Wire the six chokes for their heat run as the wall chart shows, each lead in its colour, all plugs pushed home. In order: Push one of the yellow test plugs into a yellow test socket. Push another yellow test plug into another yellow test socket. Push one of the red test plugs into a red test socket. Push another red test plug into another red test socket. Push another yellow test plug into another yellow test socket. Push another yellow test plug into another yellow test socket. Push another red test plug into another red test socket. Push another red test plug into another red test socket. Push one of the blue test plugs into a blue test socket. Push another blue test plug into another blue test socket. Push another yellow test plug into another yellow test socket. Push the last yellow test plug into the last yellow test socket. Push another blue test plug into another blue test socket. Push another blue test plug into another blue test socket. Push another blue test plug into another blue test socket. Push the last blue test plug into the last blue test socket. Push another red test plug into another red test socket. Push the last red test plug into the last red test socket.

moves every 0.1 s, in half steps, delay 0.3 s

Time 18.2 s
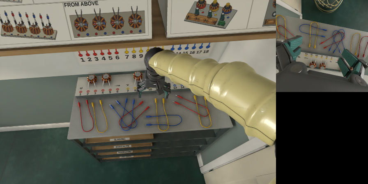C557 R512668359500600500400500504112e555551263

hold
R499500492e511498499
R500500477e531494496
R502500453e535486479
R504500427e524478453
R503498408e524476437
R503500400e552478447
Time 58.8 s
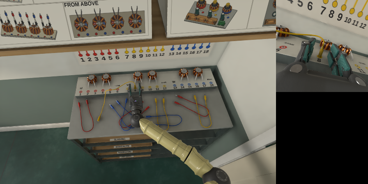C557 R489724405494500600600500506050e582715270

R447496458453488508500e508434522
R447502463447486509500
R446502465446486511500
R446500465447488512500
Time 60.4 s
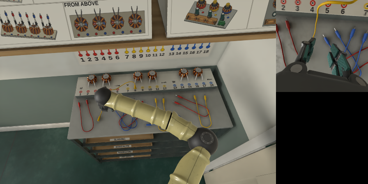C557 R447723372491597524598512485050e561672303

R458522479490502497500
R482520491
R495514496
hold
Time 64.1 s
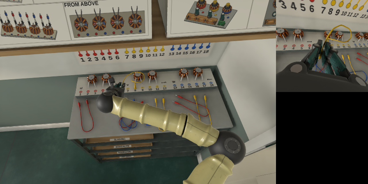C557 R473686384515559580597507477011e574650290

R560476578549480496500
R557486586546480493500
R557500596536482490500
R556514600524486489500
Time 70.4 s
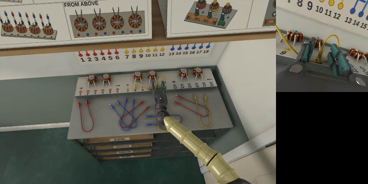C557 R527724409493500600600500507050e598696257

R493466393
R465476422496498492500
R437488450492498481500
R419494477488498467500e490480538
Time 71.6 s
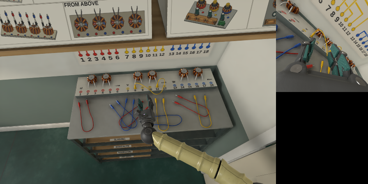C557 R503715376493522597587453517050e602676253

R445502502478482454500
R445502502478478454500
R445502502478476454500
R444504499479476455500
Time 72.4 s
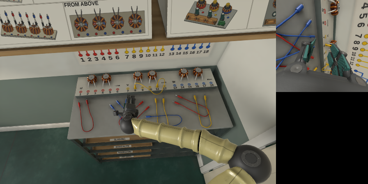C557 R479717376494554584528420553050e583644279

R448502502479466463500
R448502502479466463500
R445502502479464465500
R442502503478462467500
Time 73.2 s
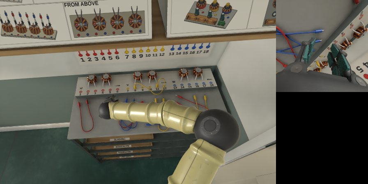C557 R455719377496579561453445569050e548611294

R445506502477456477500
R445506502477454477500
R443504501478454480500
R445504502478452483500
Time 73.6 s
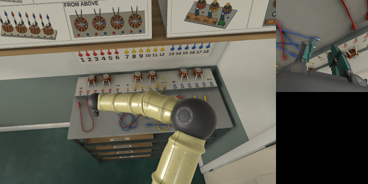C557 R443720378497588547424468556050e532605299

R445504502477452484500
R445506502477452487500
R442506503479450488500
R438506504479450491500
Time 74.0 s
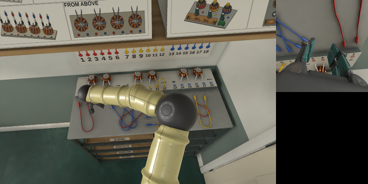C557 R431721378498595530405489530050e523609306

R432508505478452493500
R417512506479456494500
R407516505482462496500
R414520506490476500500e421540526
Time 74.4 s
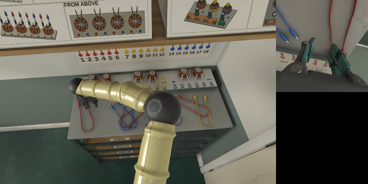C557 R420722378499599516400499499050e514619313

R437524506497490500500
R465520503500496500500
R486514502
R497508500
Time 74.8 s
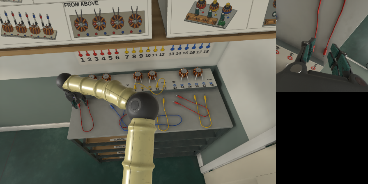C557 R400726380500600500405500468050e498630320

hold
hold
R501502498500502500480
R503520500
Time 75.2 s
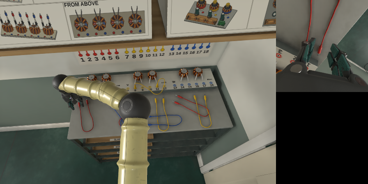C557 R396729380501600500406501466050e493633321

R504538501
R504538501499502502500
R502528501
R500514500502500501500
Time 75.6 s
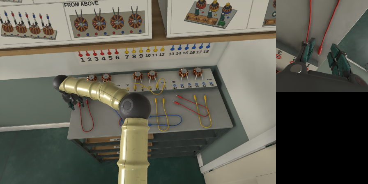C557 R396731380500600500406500467050e493634322

hold
R500504500
hold
hold
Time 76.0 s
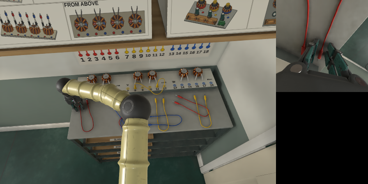C557 R396737380500600500405500467030e493637322

R500504500500500500478
hold
hold
hold
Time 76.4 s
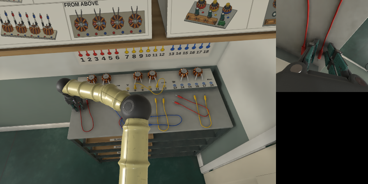C557 R396737380499600500406499467030e493638322

hold
hold
R498492499498500499496
R498474499
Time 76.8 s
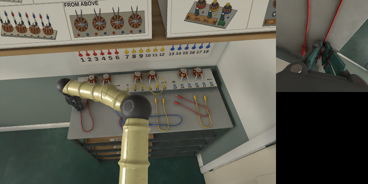C557 R397737380499600500405499467011e494638322

R502446494503504500500
R508418486509508502500e525436479
R513408477515516507500e539414467
R518416471524528511500e548406459
R520430468529534515500
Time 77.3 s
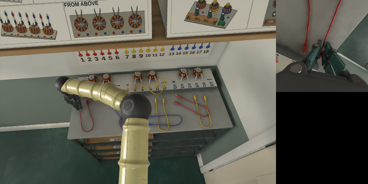C557 R397731380500600501405500468010e494634321

R520436468532536518500
R518440471532536520500
R515442471530536524500
R515440471529534528500
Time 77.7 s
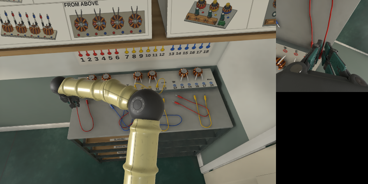C557 R399715375495599515402498483010e504615313

R518438474530532529500
R515436474529530531500e531440445
R513434474528528532500e540462455
R510434477528526535500e550482466
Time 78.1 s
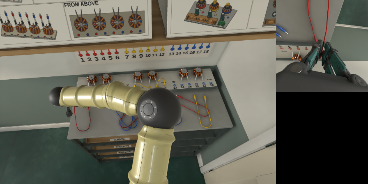C557 R403700368485589543403479510010e511596301

R509434479529524538500e559500477
R508430481526522541500e567520489
R506428482526518541500e570534499
R504428485527514544500e569546503
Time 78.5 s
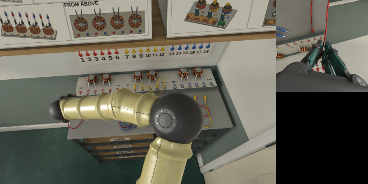C557 R406686362476572565415453522010e520587291

R503426487527512547500e565554508
R501424488525510545500e561562513
R500422490525506545500e556566516
R498420493526502548500
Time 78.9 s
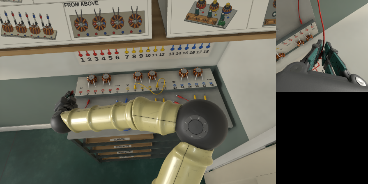C557 R408670358467550580437425520010e534592289

R498416493524498547500
R498414493522496540500
R498412493516496531500
R497426495509496520500
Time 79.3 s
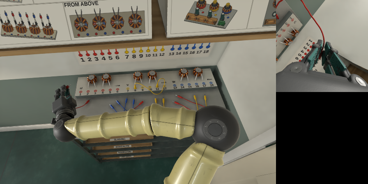C557 R409653355459522588468406508010e546605292

R497450498505498509500e511502493
R498474499e505502497
Re501500498
hold
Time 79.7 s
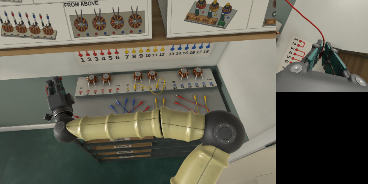C557 R409637354454502589490401497010e552610291

R500500500
hold
hold
hold
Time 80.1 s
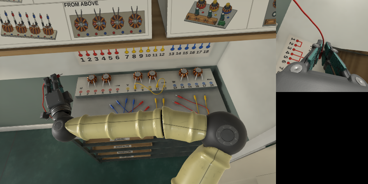C557 R409632354453500588492400496010e553610291

R500500500
hold
hold
hold
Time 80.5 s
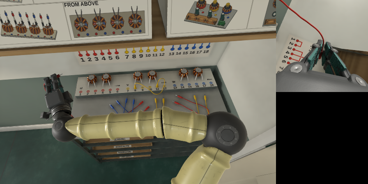C557 R409632354453500588492400496010e553610291

hold
hold
hold
hold
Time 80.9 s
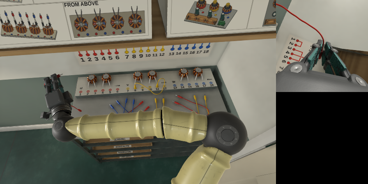C557 R409632354453500588492400496010e553610291

hold
hold
hold
hold
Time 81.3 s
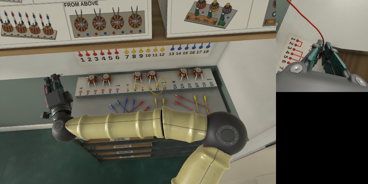C557 R409632354453500588492400496010e553610291

hold
hold
hold
hold
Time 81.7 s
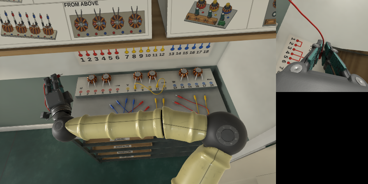C557 R409632354453500588492400496010e553610291

hold
hold
hold
hold
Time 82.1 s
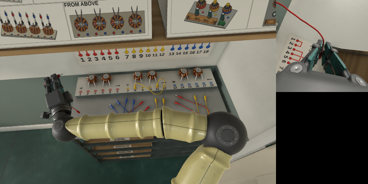C557 R409632354453500588492400496010e553610291

hold
hold
hold
hold
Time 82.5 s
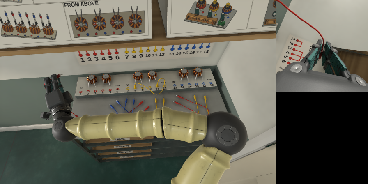C557 R409632354453500588492400496010e553610291

hold
hold
hold
hold
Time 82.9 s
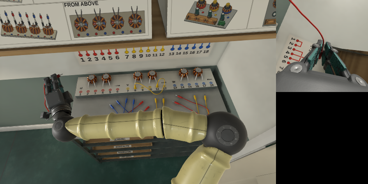C557 R409632354453500588492400496010e553610291

hold
hold
hold
hold
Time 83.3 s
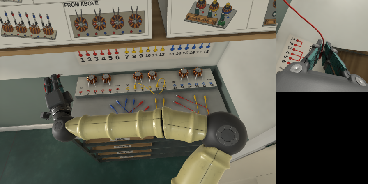C557 R409632354453500588492400496010e553610291

hold
hold
hold
hold
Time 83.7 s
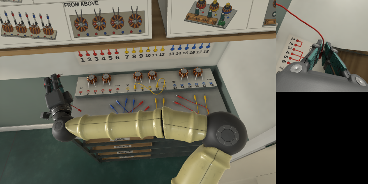C557 R409632354453500588492400496010e553610291

hold
hold
hold
hold
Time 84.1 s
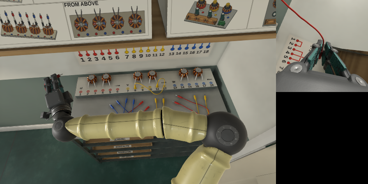C557 R409632354453500588492400496010e553610291

hold
hold
hold
hold
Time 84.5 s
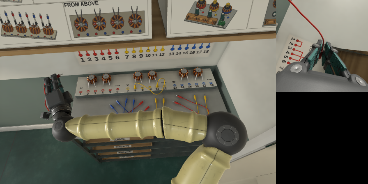C557 R409632354453500588492400496010e553610291

hold
hold
hold
hold
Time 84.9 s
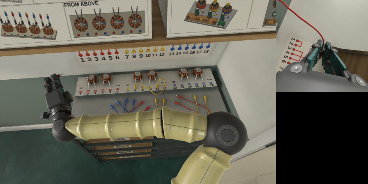C557 R409632354453500588492400496010e553610291

hold
hold
hold
hold
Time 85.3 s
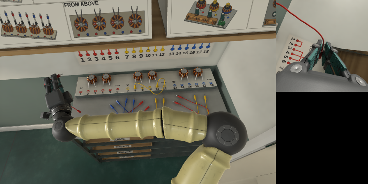C557 R409632354453500588492400496010e553610291

hold
hold
hold
hold
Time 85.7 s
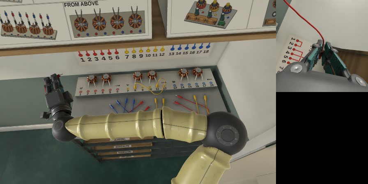C557 R409632354453500588492400496010e553610291

hold
hold
hold
hold
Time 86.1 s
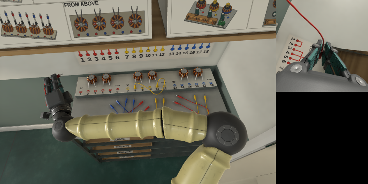C557 R409632354453500588492400496010e553610291

hold
hold
hold
hold
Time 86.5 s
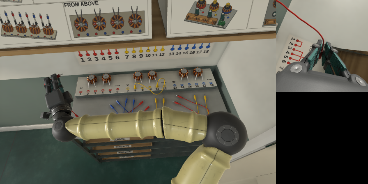C557 R409632354453500588492400496010e553610291

hold
hold
hold
hold
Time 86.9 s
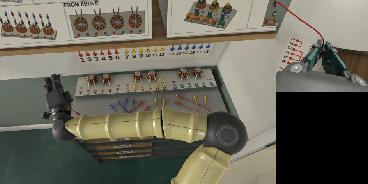C557 R409632354453500588492400496010e553610291

hold
hold
hold
hold
